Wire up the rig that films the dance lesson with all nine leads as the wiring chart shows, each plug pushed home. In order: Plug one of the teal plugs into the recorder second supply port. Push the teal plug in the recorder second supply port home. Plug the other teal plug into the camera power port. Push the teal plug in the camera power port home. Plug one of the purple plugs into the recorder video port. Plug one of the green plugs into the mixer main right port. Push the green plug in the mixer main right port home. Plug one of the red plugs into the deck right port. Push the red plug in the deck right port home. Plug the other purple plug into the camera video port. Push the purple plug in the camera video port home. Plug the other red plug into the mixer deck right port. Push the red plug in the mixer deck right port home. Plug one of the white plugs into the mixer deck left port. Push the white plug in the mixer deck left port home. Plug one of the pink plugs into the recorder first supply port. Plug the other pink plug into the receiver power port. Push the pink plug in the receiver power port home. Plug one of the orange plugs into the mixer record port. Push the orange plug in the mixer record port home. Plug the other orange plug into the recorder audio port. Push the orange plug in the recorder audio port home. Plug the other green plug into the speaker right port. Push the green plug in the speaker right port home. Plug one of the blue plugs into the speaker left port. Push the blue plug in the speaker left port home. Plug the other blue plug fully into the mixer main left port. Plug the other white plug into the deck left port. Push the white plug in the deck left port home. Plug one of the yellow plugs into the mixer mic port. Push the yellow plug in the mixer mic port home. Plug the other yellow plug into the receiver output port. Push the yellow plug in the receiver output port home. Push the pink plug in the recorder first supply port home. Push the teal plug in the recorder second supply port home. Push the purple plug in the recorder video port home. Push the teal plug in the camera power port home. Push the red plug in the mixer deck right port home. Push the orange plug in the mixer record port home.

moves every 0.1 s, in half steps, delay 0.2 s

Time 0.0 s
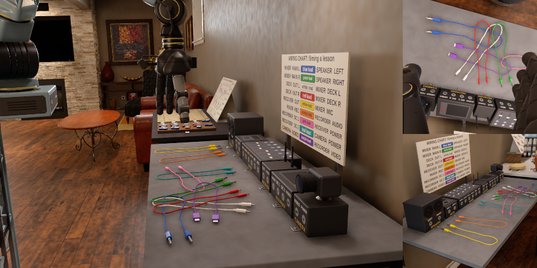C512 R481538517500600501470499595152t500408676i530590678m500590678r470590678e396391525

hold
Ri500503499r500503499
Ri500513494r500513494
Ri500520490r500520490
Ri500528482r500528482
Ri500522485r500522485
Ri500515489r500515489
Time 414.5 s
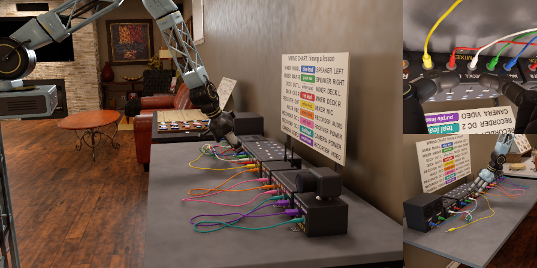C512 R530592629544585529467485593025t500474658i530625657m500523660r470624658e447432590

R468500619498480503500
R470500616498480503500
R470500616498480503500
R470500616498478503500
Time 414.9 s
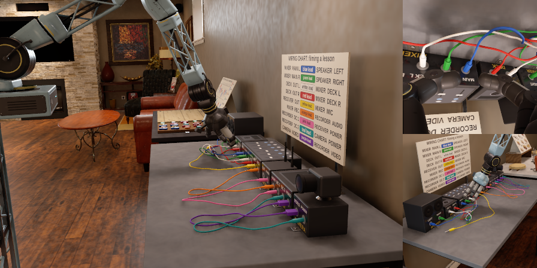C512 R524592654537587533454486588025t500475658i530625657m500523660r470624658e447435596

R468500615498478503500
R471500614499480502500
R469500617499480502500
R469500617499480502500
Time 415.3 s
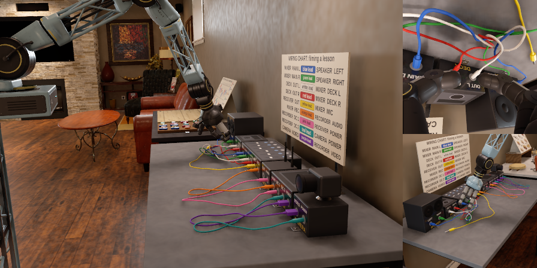C512 R517592678530588536441487580025t500475658i530625657m500523660r470624658e450442598

R472508610499482502500
R472518603499482502500
R474534589499484502500
R480546574499488502500
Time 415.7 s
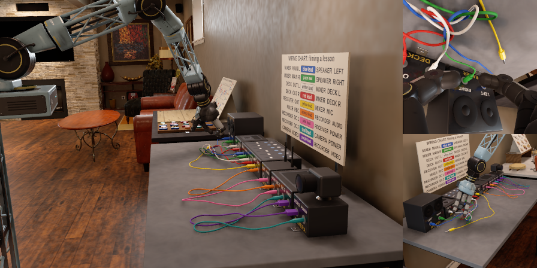C512 R511593702524589538431488571025t500475658i530625657m500523660r470624658e454453604

R485546556500490500500
R487538542500492500500
R494522523
R497510508
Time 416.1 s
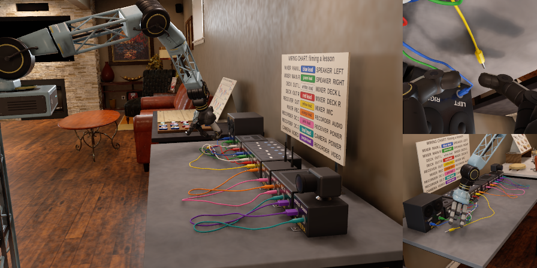C512 R506602717519590539425488565025t500475658i530625657m500523660r470624658e455466611

hold
hold
R492512504500492500500
R486526510500486500500
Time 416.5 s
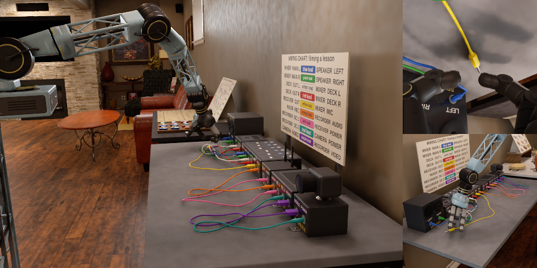C512 R506604719519590539424488564025t500475658i530625657m500523660r470624658e455467612

R488536506500490500500
R495532504500496500500
R497528500502498501500
R500526500
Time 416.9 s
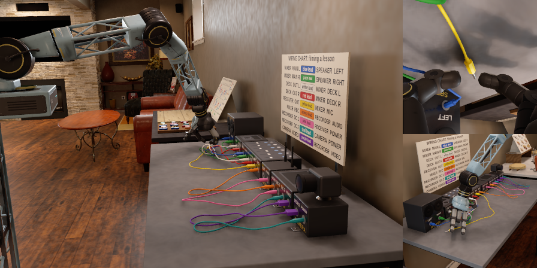C512 R504610720516590540420488559025t500475658i530625657m500523660r470624658e457474611

R501524498
R497520500
hold
R497508500500500500500
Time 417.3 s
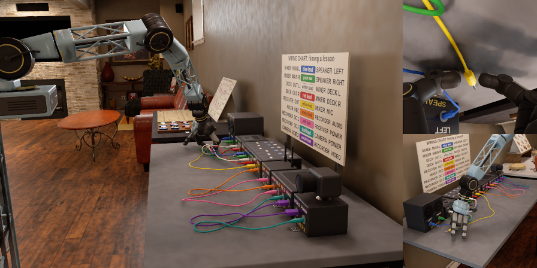C512 R504615720516590541420488558024t500475657i530625657m500523660r470624658e457477612

hold
Rt500499502
Rm500498500
R497506500t500503501m500495500
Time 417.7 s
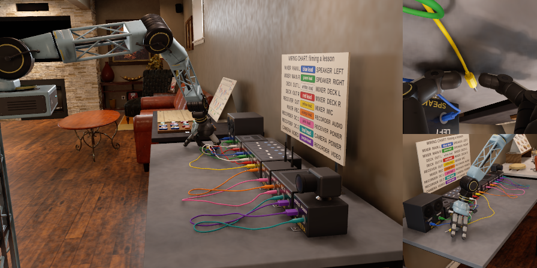C512 R504615720516590541420488558024t500475657i530625657m500523660r470624658e457477612

R498504499
Rt500504501m500495500
Rt500503501m500495500
R497502500t500503501m500495500
Rt500503501m500495500
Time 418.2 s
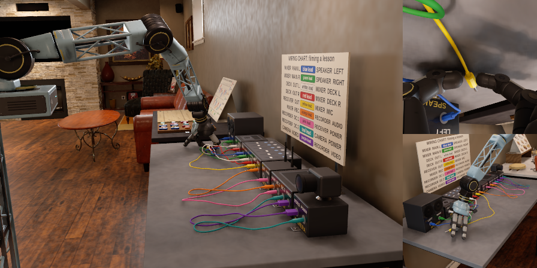C512 R504615720516590541420488558016t500479657i530625657m500518660r470624658e457477612

Rt500503500m500495500
Rt500502499i500499500m500495498
Rt500510495i500496503m500483490r500497502
Rt500512493i500493506m500479486r500494505
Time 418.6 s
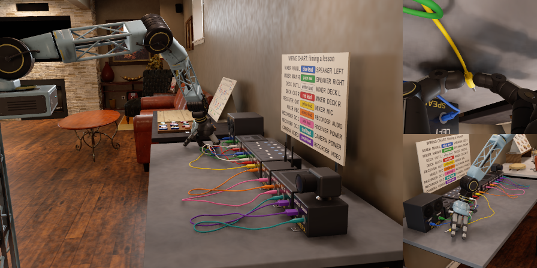C512 R504615720516590541420488558010t500481658i530625657m500514661r470624658e457477612

R500496500t500512494i500492506m500479487r500493506
R500490500t500513493i500492506m500478486r500496503
R500482500t500514493i500492506m500478486r500497502
R498478499t500512494i500492505m500480488r500495503
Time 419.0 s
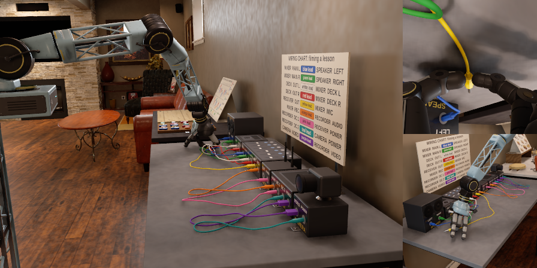C512 R503615720516590541420488558007t500482657i530617663m500512660r470615665e457477612

R500476500t500509495i500492505m500485491r500492505
R500478500i500492505m500484491r500492505
R500484500i500492505r500492505
Ri500492505r500492504
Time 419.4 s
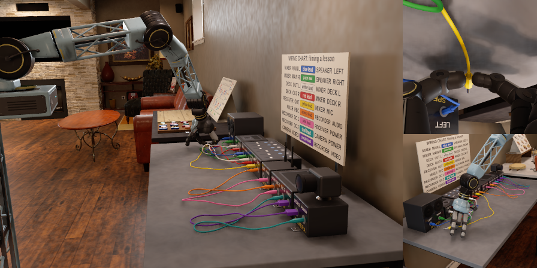C512 R503610720516590541420488558007t500482658i530608669m500513661r470609669e457473611

Ri500491504r500494503
Rr500495502
R498500499i500495502r500495502
R487496498500508500500
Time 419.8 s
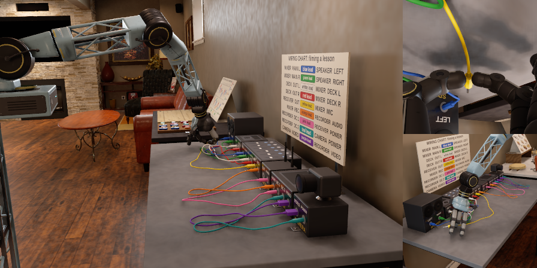C512 R503609720516590541420488558007t500482658i530597675m500513661r470600674e457473611

R471494497500516500500
R453490497500524500500t500510495m500483490r500498501
R447488495498530499500t500513493m500479486e426418592
R451486493498530499500t500515492m500476484e415424597
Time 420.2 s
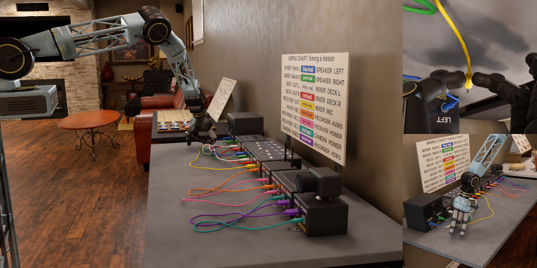C512 R499609720519590540424487564007t500482658i530594676m500513661r470596676e451463619

R455488491498526499500t500516490m500473481e413436593
R459488486498524499500t500518489m500471479e409444588
R459488481497526500500t500519488m500469477e404452584
R460486474497526500500
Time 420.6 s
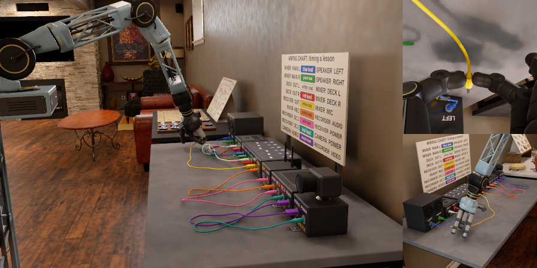C512 R489606718527590535439487578007t500483658i530594676m500513661r470595676e433449638

R461484468498526499500
R462480454498530499500
R459478440498532499500
R465476429498532499500
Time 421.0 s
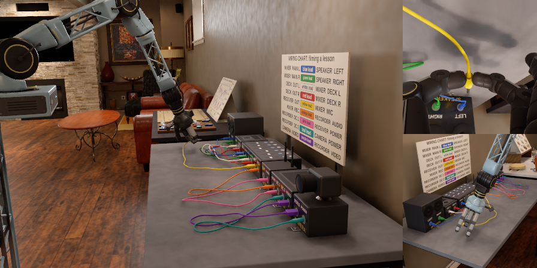C512 R481603711533590530455487588007t500483658i530594676m500513661r470595676e412441653

R470478420497530500500
R482484411497524500500
R495488403497518500500
R504492400497510500500
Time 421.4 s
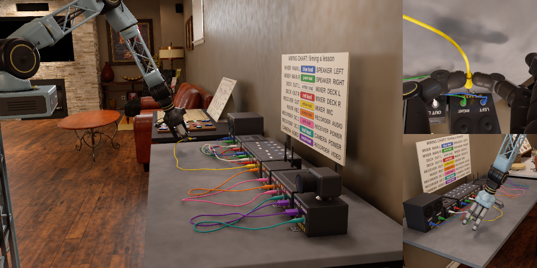C512 R475598696538590522476487596007t500483658i530594676m500513661r470595676e397434659

R514494397497506500500t500517489m500471479r500499500
R518494395500506500500t500515490i500499501m500473481
R519494396500506500500t500512493i500496502m500478486r500496502e516492484
R519496396t500509495m500483490r500496502
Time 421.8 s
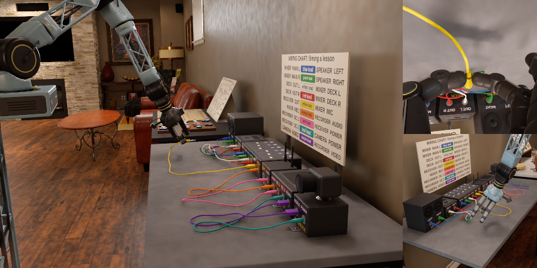C512 R476596675540590518483488598007t500483658i530594676m500513661r470594676e398430656

R519496396497504500500i500498501m500484490r500498501
R522496396i500501499r500501500
R524498397500502500500
R530500399500502500500t500510494i500503499m500482489r500503499
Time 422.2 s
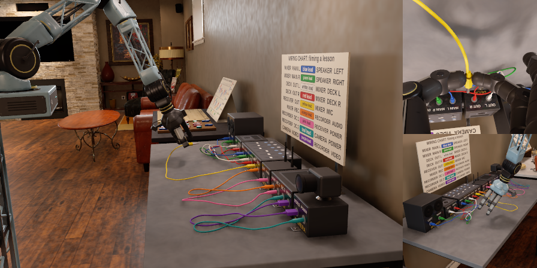C512 R480595653540590517486488598007t500483658i530591678m500513661r470591678e404429651

R532502398t500509495m500484490
R532502398t500510494m500482489e552506461
R532502398t500509495m500484490e553510459
R533502401e554510455
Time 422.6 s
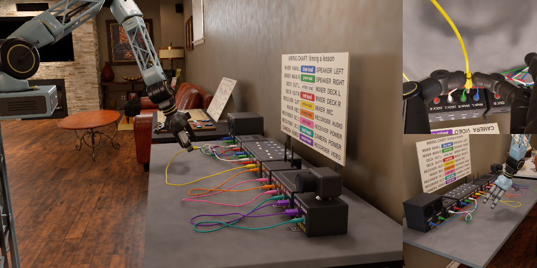C512 R487595631541590516487488598007t500483658i530594677m500513661r470594677e414430643

R536502400t500511494m500481488e554510450
R536502400t500510494i500499500m500482488e554510447
R535502402t500511494m500481488e554512445
R536506408t500510494m500482489e551514445
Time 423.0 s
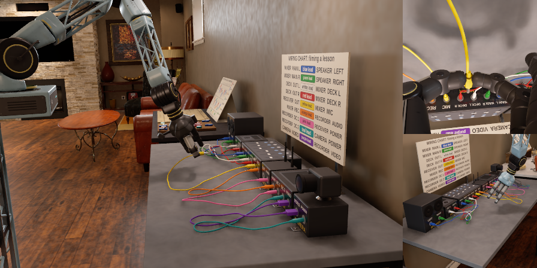C512 R494596610541590516487488598007t500483658i530594677m500513661r470594677e426432633

R537508416e548518448
R540510426t500509495m500484490e543520452
R544510433i500501500e541522455
R544514441
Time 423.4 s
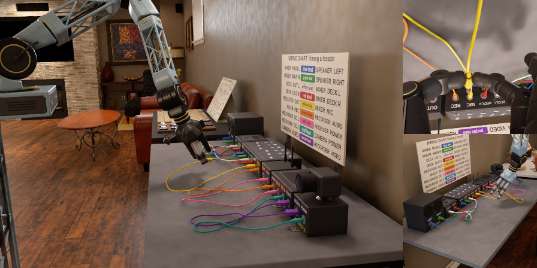C512 R502597592541590516487488598007t500483658i530593677m500513661r470594677e436435622

R545514446
R545516453
R546516459498500499500
R547518467496500499500
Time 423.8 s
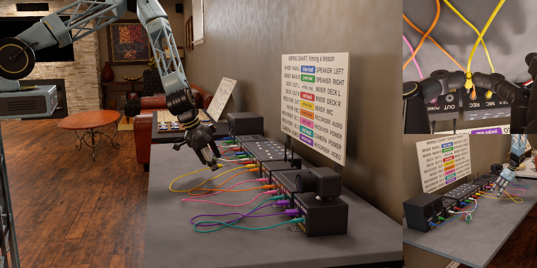C512 R511600579540590516487488598007t500483658i530595677m500513661r470594677e444440613

R548518477494498498500t500510494m500482489
R547520489494498498500
R545518495494498498500
R538518498494498498500
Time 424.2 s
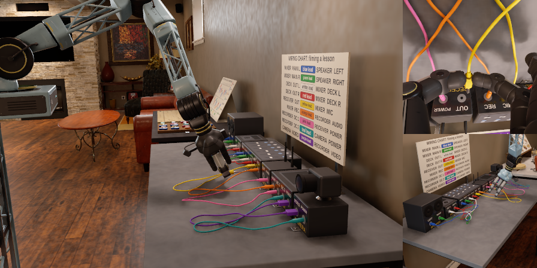C512 R521604573541590514486491599007t500483658i530594677m500513661r470594677e449447609

R529512496494498498500m500483489
R516506499t500510495m500483490
R506502499
hold
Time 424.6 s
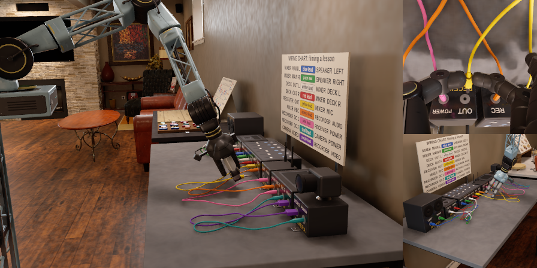C512 R529608573541591511484495599007t500483658i530594677m500513661r470594677e450451609

hold
R523492499e502502497
R544486499e506504487
R544492499499500502500e508506486
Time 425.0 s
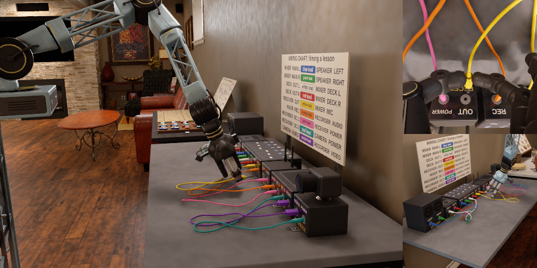C512 R531607573541590511484495599007t500483658i530594677m500513661r470594677e451451609

R532502503e509512491
R522506503e508514496
R518506503e505510496
Re504508498
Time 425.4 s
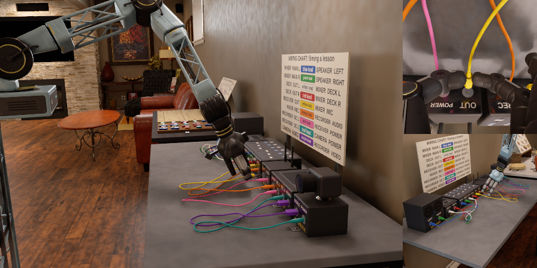C512 R539607573540591511484495599007t500483658i530594677m500513661r470594677e452453607

hold
hold
hold
R507500500
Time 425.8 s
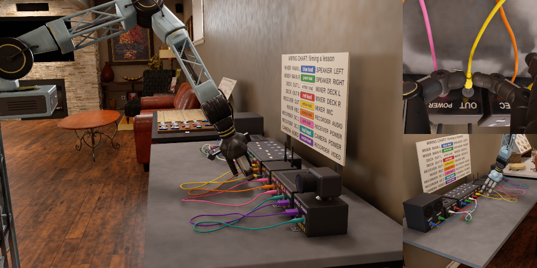C512 R539607573541591511484495599007t500483658i530594677m500513661r470594677e453454607

R515498503
R518498503
R516498501
Rt500512494m500480488
R512500501t500513492m500477485r500501499
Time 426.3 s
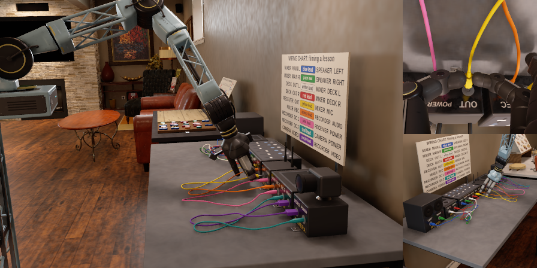C512 R541607573540591511484495599007t500483658i530594677m500513661r470594677e453455606

R507500500t500515491m500474483
Rt500517489m500472480
Rt500519488m500469478
R503500500t500516490i500505497m500473481r500505498
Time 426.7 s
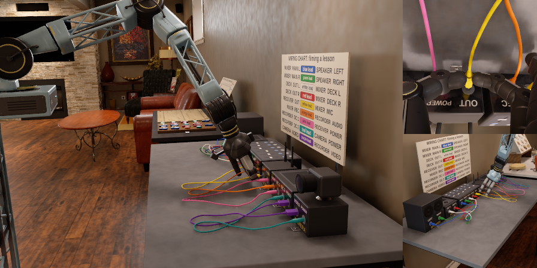C512 R543607574541591511484495599007t500483658i530594677m500513662r470594676e453455606

Rt500508495i500516491m500486491r500517491
R501500498t500501499i500517491m500499497r500521487
Rt500499499i500524484m500502498r500524484
R494500498500498500500i500516489m500503498r500517488
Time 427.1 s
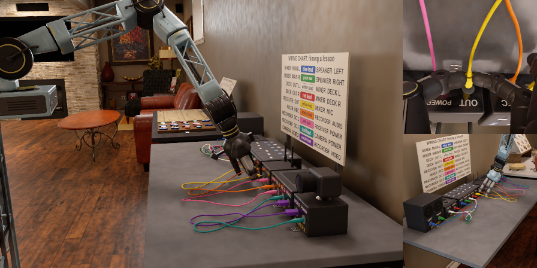C512 R543607574541591511484495599007t500483658i530603672m500513662r470604672e453455606

R486502500500496500500t500499500i500511491
R480506501500494500500i500507494
R482510502501492498500i500504496r500501499
R487510501m500500501
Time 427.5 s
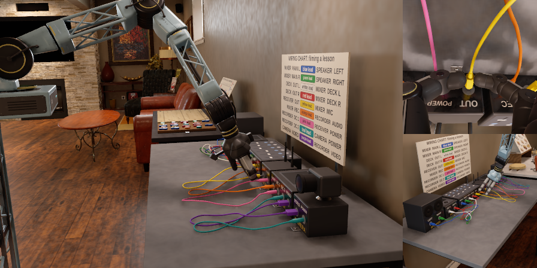C512 R541607573541591511483495598010t500483657i530622660m500516659r470624658e453455606

R496506499i500502498m500499501r500502498
Ri500503497
hold
Ri500502498r500502498
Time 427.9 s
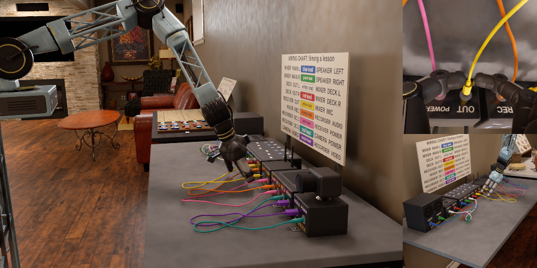C512 R539609573541590513480495598010t500482658i530623659m500515660r470623659e453455606

Rt500504501m500496500
Rm500495500
Rt500505500m500495500
Rt500505500m500494500
Rm500494500
Rt500502499m500494499
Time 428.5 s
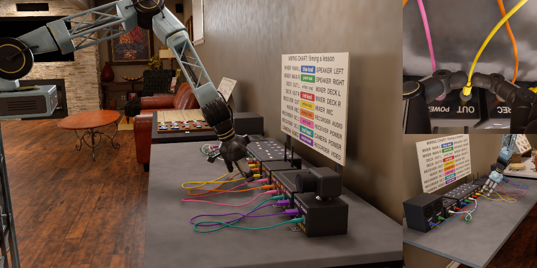C512 R539609573541590513480495598002t500486658i530622660m500511661r470622659e454455606

Rm500497498
Rt500508495i500501499m500488493r500500499
Rt500512492i500496503m500483488r500496503
Rt500513492i500493506m500481487r500492506
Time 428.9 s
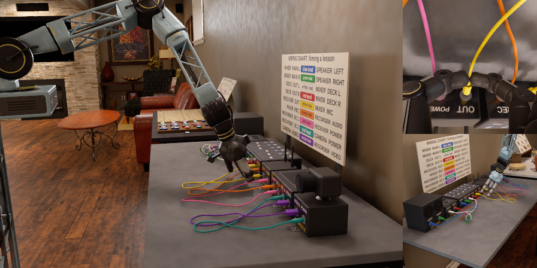C512 R539609573541590513480495598000t500486659i530622660m500509661r470622659e453455606

Ri500492506r500493505
Rt500508496i500494504m500487493r500496503
Rt500505497m500491495
Rt500503499i500497502m500495498r500504497
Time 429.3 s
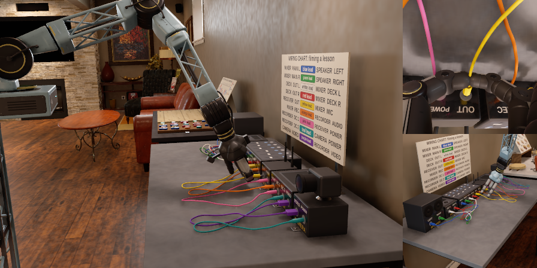C512 R539609573541590513480495598000t500489657i530613667m500507659r470608670e453455606

R504500501t500502499i500499500m500496498r500507495
R512500501i500501499r500509493
R518500503i500503497r500510493
R520498502i500505497r500508494
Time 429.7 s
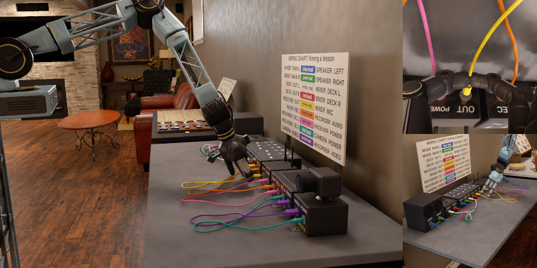C512 R540609573541590513480495598000t500489658i530610668m500508660r470611668e454455605

R522498503i500504497r500507495
R525500503i500503498
R520500502i500502498r500502498
R513500502
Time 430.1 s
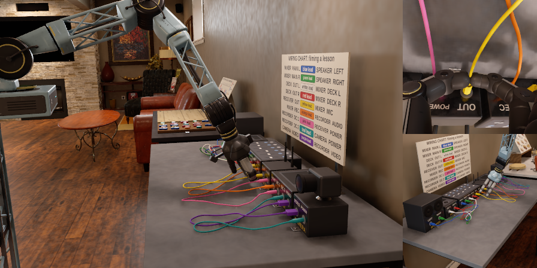C512 R543609574541590513480495598000t500488658i530615665m500509660r470618663e454456605

hold
Rt500504498m500492497
Ri500499501r500503498
R513500502t500505498i500498502m500491496
R518500503
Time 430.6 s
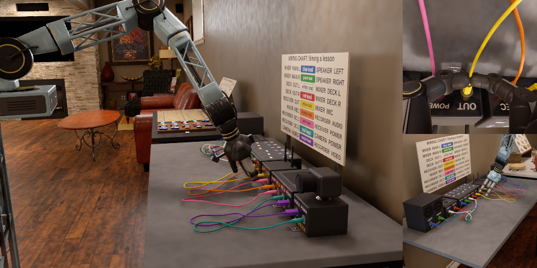C512 R543609574541590513480495598000t500488658i530617663m500509660r470617664e454457605

R519498504t500506497i500497502m500489495r500500499
hold
R518498503t500507496i500498502m500487494r500497502
R518502503i500498501r500494504
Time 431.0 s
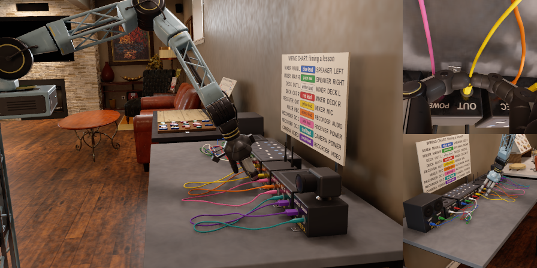C512 R543609574541590513480495598000t500488657i530614666m500509660r470618663e454457605

Rt500508496i500497502m500486493
Ri500500499m500485493r500494504
R518500503i500498501m500485492r500496503
hold
Rt500509495i500496503m500483491r500496503
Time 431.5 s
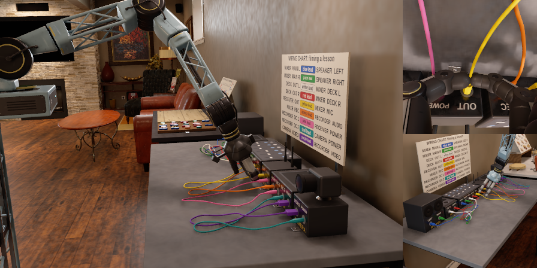C512 R543609574541590513480495598000t500488657i530611667m500509659r470613666e455457605

hold
R518500503499500502500t500510494i500497502m500482490r500495503
hold
R513500502t500508495i500499500m500484491r500496502
R506500502t500499498i500507495m500496496r500503498
R502500501t500489502i500513490m500510500r500506496
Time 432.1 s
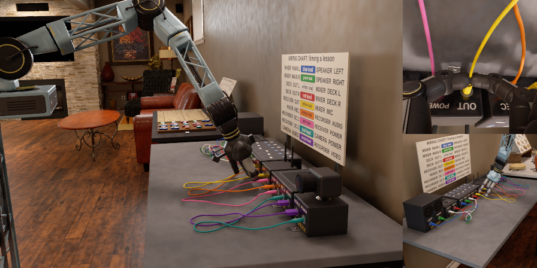C512 R543609574541590514479494598000t500489657i530608669m500509659r470612667e455457604

R500498500t500486501i500513491m500515501r500511492
R497492498t500486501i500510493m500516501r500511492
R493488495t500488501i500506495m500509501
R492482497t500491501i500503497m500503500
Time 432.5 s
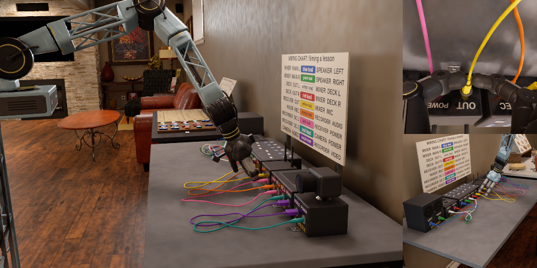C512 R543608574541590514479495598015t500480657i530621660m500519659r470619662e454456605

R493476500t500497500m500499500
R491462489t500502500
R490448466i500504496
R495440438500502500500
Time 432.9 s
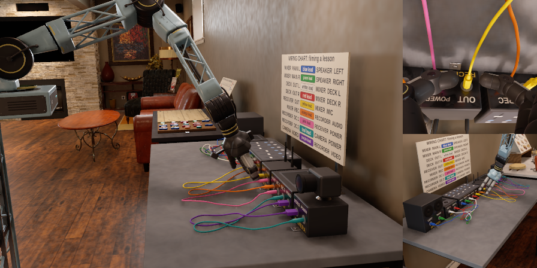C512 R542604574541590513479495598030t500471658i530622659m500524660r470625657e452451605

R499446414500504500500
R501460401502506501500t500501500
R501476394
R504484390500504500500
